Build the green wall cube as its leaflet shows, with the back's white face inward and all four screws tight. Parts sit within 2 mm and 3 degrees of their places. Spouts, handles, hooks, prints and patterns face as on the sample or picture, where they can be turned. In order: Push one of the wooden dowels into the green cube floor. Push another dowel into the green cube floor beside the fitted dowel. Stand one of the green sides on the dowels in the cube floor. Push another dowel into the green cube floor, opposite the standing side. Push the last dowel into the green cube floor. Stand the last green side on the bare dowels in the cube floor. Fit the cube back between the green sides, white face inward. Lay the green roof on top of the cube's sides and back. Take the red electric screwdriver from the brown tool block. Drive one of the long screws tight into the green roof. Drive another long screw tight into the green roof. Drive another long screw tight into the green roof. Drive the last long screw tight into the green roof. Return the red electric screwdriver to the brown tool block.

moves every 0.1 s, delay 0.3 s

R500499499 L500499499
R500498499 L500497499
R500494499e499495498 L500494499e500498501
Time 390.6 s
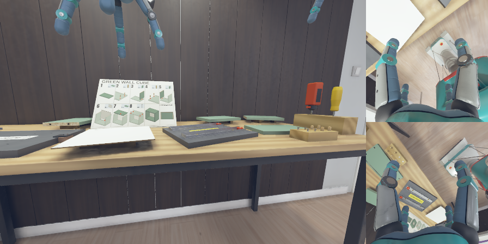C508 R586446320499600500406500465126t500427623i572500623m500572623r428500623e615423260 L472472308501600500594499534126t500573623i573500623m500427623r427500623e416431262 E480508

R501490499e498489496 L501490499e500496501
R501487498e498484495 L501487498e500492501
R501484498e498481496 L501484499e501489500
R500480499e497478496 L500480499e501485499
R500476499501500500500e496476496 L500476499e502483499
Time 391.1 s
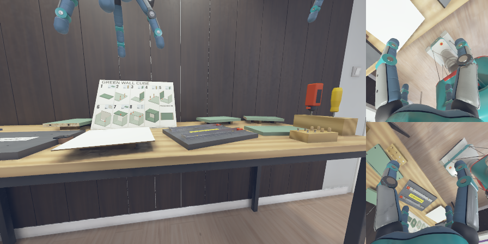C508 R586446320499600500406500465126t500427623i572500623m500572623r428500623e614422260 L472472307501600500594499534126t500573623i573500623m500427623r427500623e416432263 E480508

R500473499e495475496 L500473499e503482499
R500473499e495475497 L500473499501500500500e503481498
R500477499e496476498 L500477500e502481498
R500479499e498477498 L500480500e502482499
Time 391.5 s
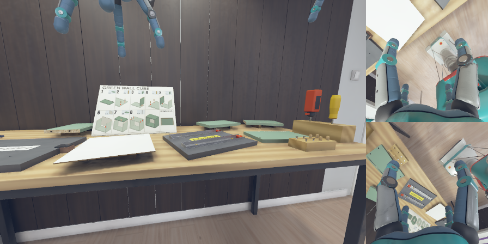C508 R586446319499600501406500465126t500427623i572500623m500572623r428500623e613421258 L472471307501600500594499534126t500573623i573500623m500427623r427500623e416433262 E480508

R501479500e498477498 L501480499e502482499
R501478500e498477498 L501478499e502481499
R500478499e498477498 L500477499e502481499
R500479499e499478498 L500479499e501481499
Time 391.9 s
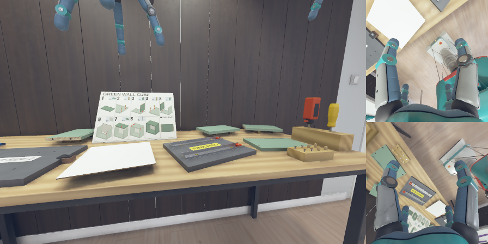C508 R586445319499600501406500465126t500427623i572500623m500572623r428500623e611420257 L471470308501600501594499534126t500573623i573500623m500427623r427500623e417434262 E480508

R500478499e498478499 L500478499e502481499
R500478499e498478499 L500478500e502482499
R500479499e498478499 L500479500e502482500
R500480500e499478499 L500480499e501482500
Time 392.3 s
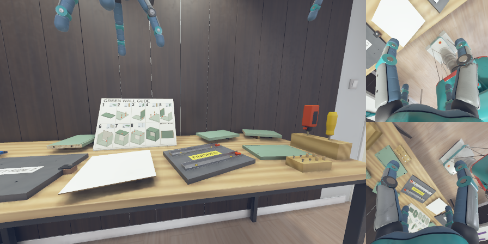C508 R586445320500600501406500465126t500427623i572500623m500572623r428500623e610419257 L472471308501600501594499534126t500573623i573500623m500427623r427500623e418435261 E480508

R500480500e499478499 L500480499e501481500
R500478499e498478499 L500478499e502480499
R501480499e499479499 L500480499e502482500
R501479499e499479500 L501479499e502482500
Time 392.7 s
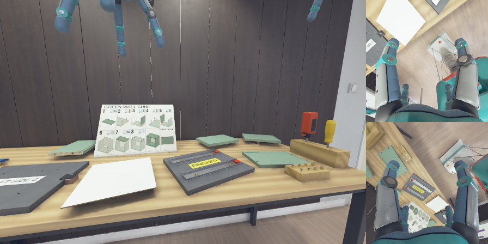C508 R585446320499600501406500465126t500427623i572500623m500572623r428500623e609419256 L471471308501600501594499534126t500573623i573500623m500427623r427500623e418436261 E480508

R500479499e499479500 L501479500e502481500
R500479499e500479500 L500479500e501481500
R500480499e501480501 L499480499e500482500
R500479500e500480501 L500478499e501482500
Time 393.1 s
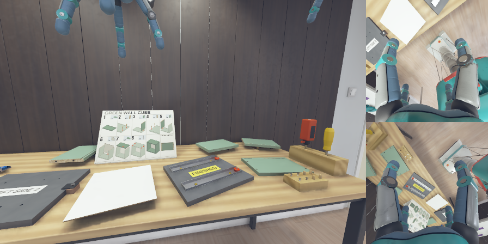C508 R585446320499600501406500465126t500427623i572500623m500572623r428500623e608418256 L471471308501600501594499534126t500573623i573500623m500427623r427500623e419437261 E480508

R500479500e499480501 L500479499e501481500
R500479499e500480500 L500480499e501482500
R501479499e500480501 L500480499499500500500e501482501
R501479500e500480501 L500479499e501482501
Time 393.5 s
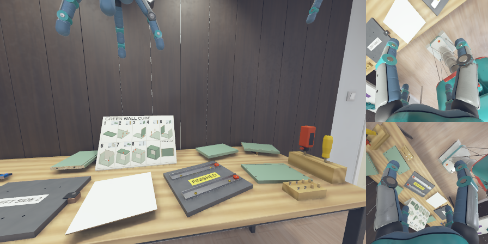C508 R585446320499600501406500465126t500427623i572500623m500572623r428500623e608418256 L471472308501600501594499534126t500573623i573500623m500427623r427500623e419438261 E480508

R501480500e500480501 L501479500e501481500
R500480499e500480500 L501480500e500482500
R500479499e500480501 L500480499e500482501
R500478499e500480501 L500478499e500481500
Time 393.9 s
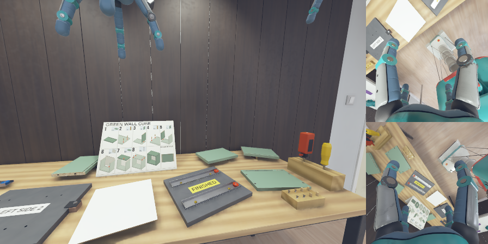C508 R585446320499600501406500465126t500427623i572500623m500572623r428500623e608418256 L471472308501600500594499534126t500573623i573500623m500427623r427500623e419438261 E480508

R500479499499500500500e500480501 L500479499e500481500
R500479499e500480501 L501479499e500482501
R500479499500500500500e501479500 L500479499e500482501
R500482499e502480499 L500481500e499482501
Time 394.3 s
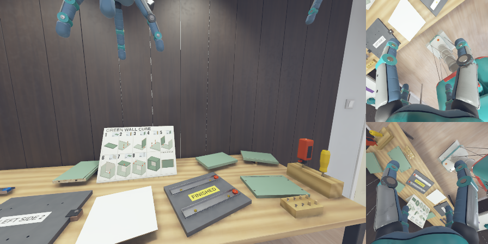C508 R585446321499600501406500465126t500427623i572500623m500572623r428500623e608418256 L471472308501600500594499534126t500573623i573500623m500427623r427500623e420439261 E480508

R500486499e503482499 L500485499e498485502
R501489500e502487500 L500489499e498490502
R501493500e501493500 L500493499
R500496499
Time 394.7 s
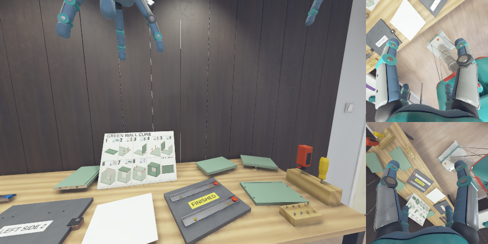C508 R585447320499600500406500465126t500427623i572500623m500572623r428500623e608419256 L471473308501600500594499534126t500573623i573500623m500427623r427500623e420440262 E480508

hold
hold
hold
hold
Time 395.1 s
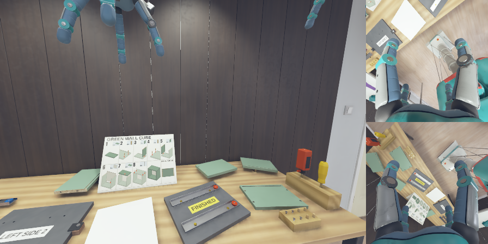C508 R585449321499600500406500465126t500427623i572500623m500572623r428500623e609419256 L471475308501600500594499534126t500573623i573500623m500427623r427500623e419441262 E480508

E498504
E489523
E475552
E462577
E459585
E466570
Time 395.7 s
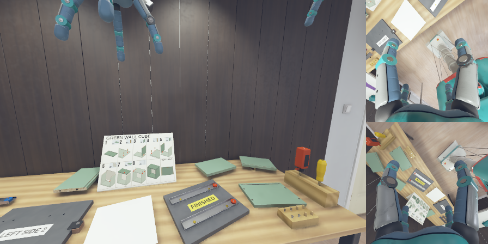C509 R584448321499600500407500464126t500427623i572500623m500572623r428500623e608418257 L470474308501600500594499535126t500573623i573500623m500427623r427500623e419441261 E479509

hold
hold
hold
hold
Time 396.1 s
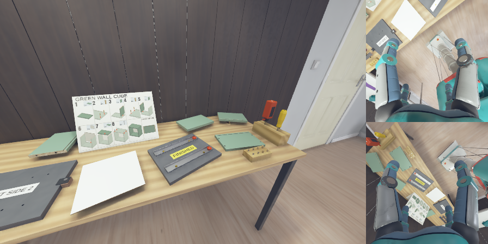C528 R568441334499600500413500450126t500427623i572500623m500572623r428500623e602411274 L458466303501600500587499549126t500573623i573500623m500427623r427500623e414433248 E470528

hold
hold
hold
hold
hold
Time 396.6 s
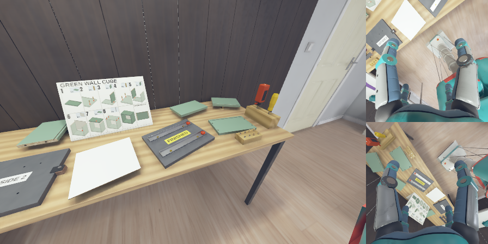C532 R565439336499600500415500447126t500427623i572500623m500572623r428500623e601410278 L456465301501600500585499552126t500573623i573500623m500427623r427500623e414432245 E468531

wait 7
B503500500
B511500500
B523500500
B536500500
L497501505 B547500500
B555500500
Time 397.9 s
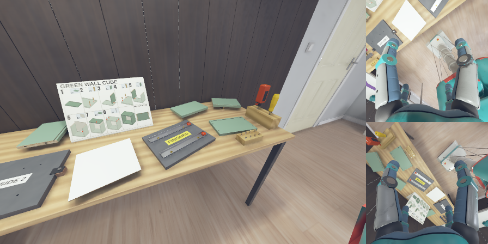C531 R565439336499600501415500447126t500427623i572500623m500572623r428500623e601410278 L456465301500600501585499552126t500573623i573500623m500427623r427500623e414432245 E468531

B560500499
B563500499
B562500499
B557500499
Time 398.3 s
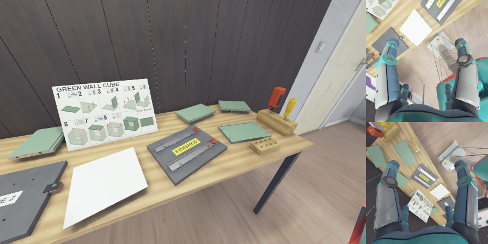C532 R565439336499600500415500447126t500427623i572500623m500572623r428500623e602410275 L456465302501600500585499552126t500573623i573500623m500427623r427500623e415432243 E468531

B550500499
B540500499
B528500499
B514500499
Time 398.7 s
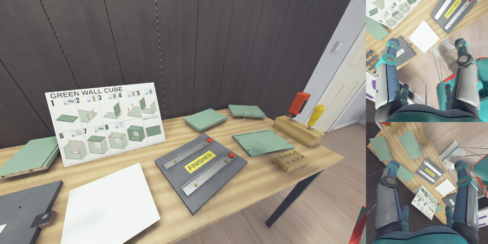C532 R565439336500600500415500447126t500427623i572500623m500572623r428500623e602410275 L456465302501600500585499552126t500573623i573500623m500427623r427500623e416432243 E469531

B504500498
B501500494
B500500488
B499499481
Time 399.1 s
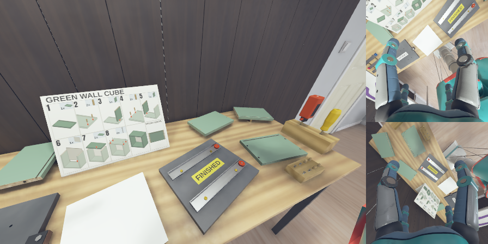C532 R565439336500600500415500447126t500427623i572500623m500572623r428500623e601410277 L456465301501600500585499552126t500573623i573500623m500427623r427500623e414432245 E469531

B499499475
L502498498 B499498470
R503498497 B499497466
B500496460
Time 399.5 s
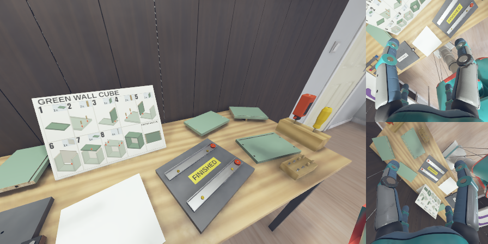C532 R565439336500600500415500447126t500427623i572500623m500572623r428500623e600410278 L456465302501600500585499552126t500573623i573500623m500427623r427500623e414432244 E469531

L501499501 B500495455
B500494450
B500493445
B500491442
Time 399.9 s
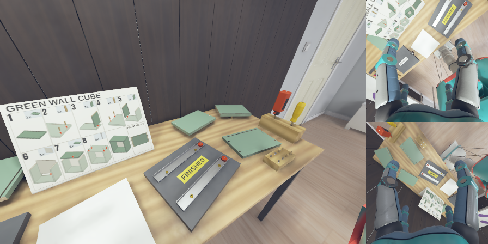C532 R565439336499600500415500447126t500427623i572500623m500572623r428500623e601410278 L456465302501600500585499552126t500573623i573500623m500427623r427500623e414432246 E468531

B500489438
B500488434
R501499500 B500486430
R501499499 B500484428
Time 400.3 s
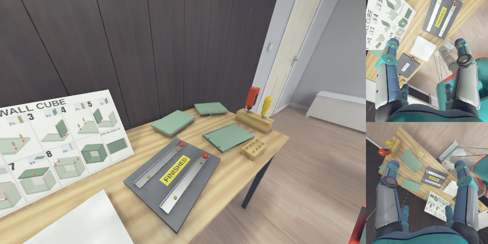C532 R565439336499600500415500447126t500427623i572500623m500572623r428500623e600410280 L456465302501600500585499552126t500573623i573500623m500427623r427500623e414432244 E468531

B501482425
L500499501 B502480423
B503478419
L501499500 B503476419
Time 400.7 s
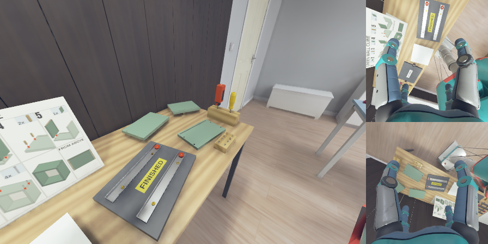C532 R565439336499600500415500447126t500427623i572500623m500572623r428500623e599410280 L456465302501600500585499552126t500573623i573500623m500427623r427500623e413432244 E468531

B504473421
R500499500 B505471423
B506469424
B505467429
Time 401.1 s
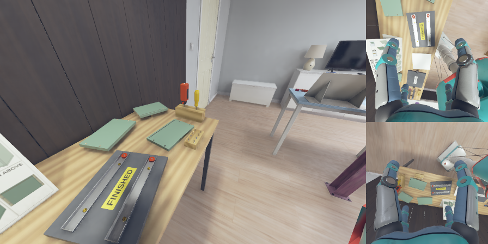C532 R565439336499600500415500447126t500427623i572500623m500572623r428500623e599410281 L456465302501600500585499552126t500573623i573500623m500427623r427500623e414432243 E468531

B504465432
B503462433
B503460433
B503458436
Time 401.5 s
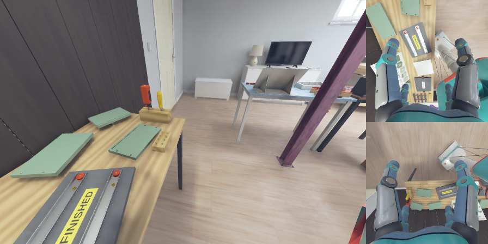C532 R566440336499600500415499447126t500427623i572500623m500572623r428500623e601410277 L456465302500600500585500552126t500573623i573500623m500427623r427500623e414432246 E468531

B503456437
B503454439
B502451443
R500499501 B501449446
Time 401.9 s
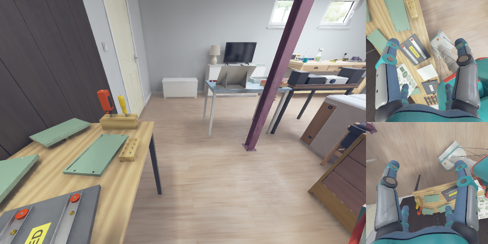C532 R566440336499600500415499447126t500427623i572500623m500572623r428500623e599410280 L456465302501600500585500552126t500573623i573500623m500427623r427500623e414432243 E468531

B501447448
B501445452
B500443455
B499441460
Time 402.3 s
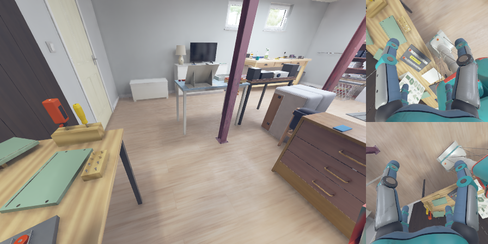C532 R566439336499600500415500447126t500427623i572500623m500572623r428500623e600410280 L456465302501600500585499552126t500573623i573500623m500427623r427500623e414432243 E468531

R500499500 B499439465
B499437470
B498435474
B498434478
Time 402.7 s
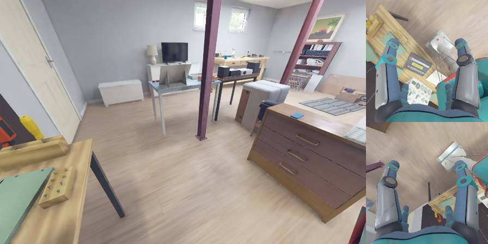C532 R566439336499600500415500447126t500427623i572500623m500572623r428500623e600410279 L456465302501600500585499552126t500573623i573500623m500427623r427500623e414432244 E468531

B498432484
R500499500 B498431491
B497430485
B497432464
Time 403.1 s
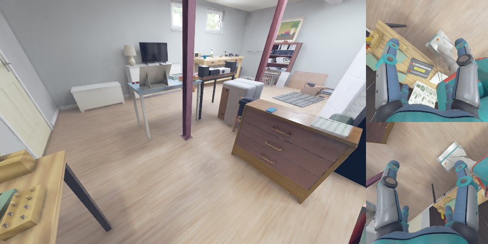C532 R566439336499600500415500447126t500427623i572500623m500572623r428500623e601410278 L456465302500600500585499552126t500573623i573500623m500427623r427500623e414432245 E468531

B500432459
B503430472
B508428507
B516429522
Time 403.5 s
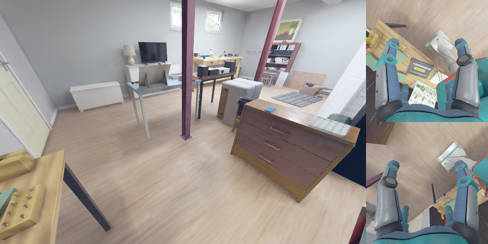C532 R565439336500600500415500447126t500427623i572500623m500572623r428500623e600410281 L456465302501600500585499552126t500573623i573500623m500427623r427500623e414432243 E469531

R495498500 B529430522
L499499500 B542430522
B552431522
B561432522
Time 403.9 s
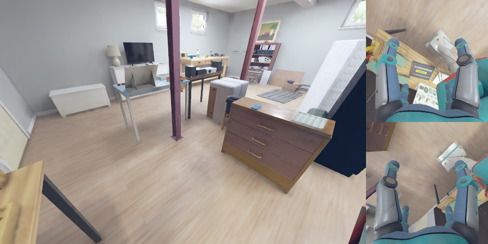C531 R565439336499600501415500447126t500427623i572500623m500572623r428500623e602410277 L456465302500600500585499552126t500573623i573500623m500427623r427500623e415432245 E468531

B566433523
R499498499 B567434523
B564435523
B558436523
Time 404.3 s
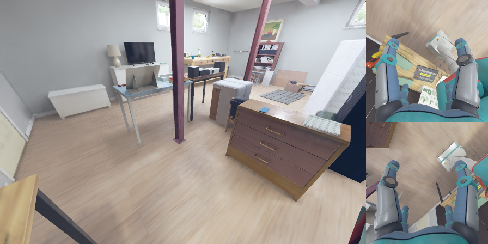C532 R565439337499600500415500447126t500427623i572500623m500572623r428500623e600410278 L456465302500600500585499552126t500573623i573500623m500427623r427500623e414432246 E468531

B550437523
B537437523
R502498496 B523437523
hold
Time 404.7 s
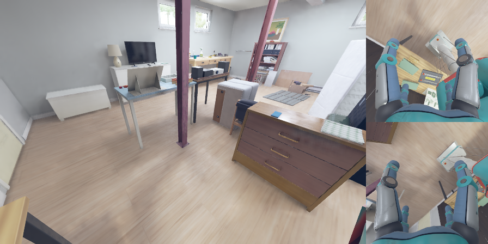C532 R565439337499600500415500447126t500427623i572500623m500572623r428500623e602410275 L456465302501600500585499552126t500573623i573500623m500427623r427500623e416432243 E469531

hold
hold
hold
hold
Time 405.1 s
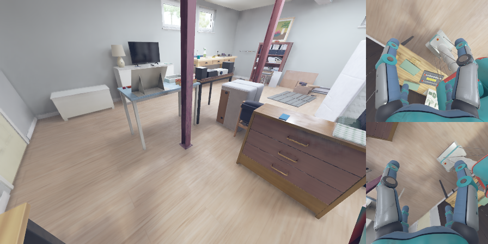C532 R565439336499600500415499447126t500427623i572500623m500572623r428500623e602410276 L456465301500600500585500552126t500573623i573500623m500427623r427500623e414432248 E468531

R505499498
hold
hold
hold
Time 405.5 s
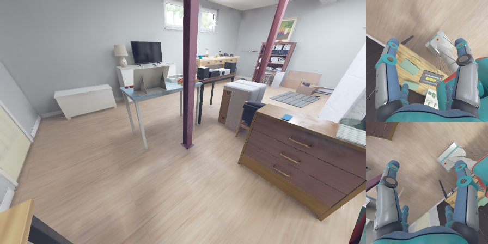C532 R565439337499600500415500447126t500427623i572500623m500572623r428500623e600410278 L456465302501600500585499552126t500573623i573500623m500427623r427500623e414432245 E468531

B500500500
R503500497 L503500498
R507504494e503508498 L508506496e503510503
R499513500e498514501 L498511499e498517500
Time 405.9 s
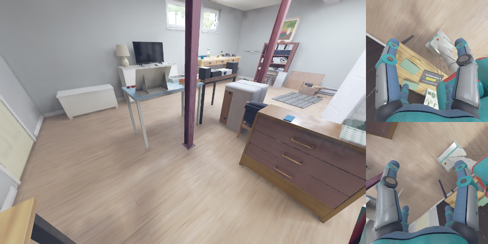C532 R565439337500600500415500447126t500427623i572500623m500572623r428500623e601410277 L456465302501600500585499552126t500573623i573500623m500427623r427500623e415432246 E469531

R490521508e496520503 L491522503e496524500
R493525506e499522502 L494526503e496526501
R503525499e502523500 L503525499e498527503
R508520494e503522499 L507519496e501524503
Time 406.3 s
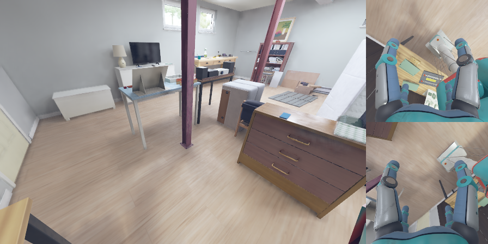C532 R565440337499600500415500447126t500427623i572500623m500572623r428500623e601409278 L456465301500600500585499552126t500573623i573500623m500427623r427500623e414432247 E468531

R505518496e502521499 L504518498e502522502
R500519500e501521499 L500520502e501522502
R499522501e501521500 L499522502e500523502
R501520499e501521500 L501520499e499522501
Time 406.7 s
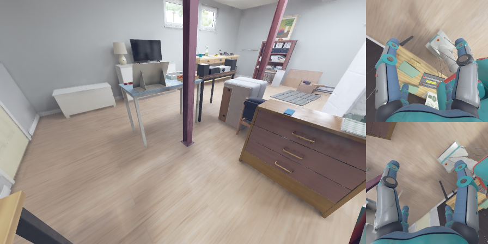C532 R565441337499600500415500447126t500427623i572500623m500572623r428500623e601409278 L456466302500600500585499552126t500573623i573500623m500427623r427500623e413433247 E468531

R502518497e500521500 L502517498e500521501
R501519498e500521500 L501518498e500522502
R500519500e500521500 L500520500e499523502
R500519500e500521500 L500519500e499522502
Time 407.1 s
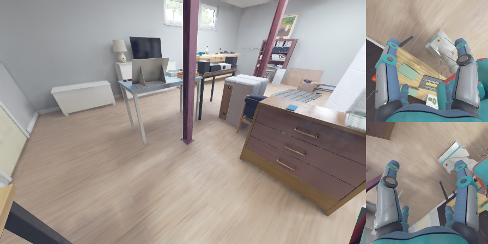C532 R566441337499600500415500447126t500427623i572500623m500572623r428500623e602410278 L456467302501600500585499552126t500573623i573500623m500427623r427500623e413435247 E469531

R500515499e498520500 L501515499e501520501
R501509498e497516500 L501509498e502515501
hold
hold
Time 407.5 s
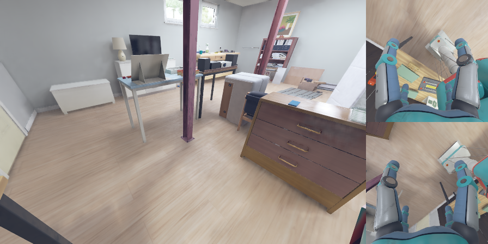C532 R566441337499600500415500447126t500427623i572500623m500572623r428500623e602409278 L456466302501600500585499552126t500573623i573500623m500427623r427500623e413434248 E468531

hold
hold
hold
E503500
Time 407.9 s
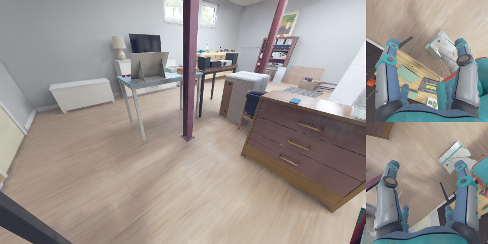C532 R566439336499600500415500447126t500427623i572500623m500572623r428500623e601409278 L456464302501600500585499552126t500573623i573500623m500427623r427500623e413434248 E468531

E519499
E546497
E578494
E609491
